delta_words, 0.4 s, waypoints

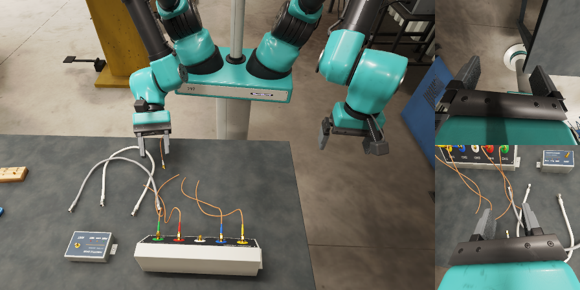R -170 537 468, 12 53 -84, -98 -8 -20, 50. L 299 483 444, 0 100 0, -99 0 14, 94. Camera 633, -1 74 67, 100 1 0

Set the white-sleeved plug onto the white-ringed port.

R left 2 down 42 away 30 tipaway 2 ccw 4 tipright 4 L right 0
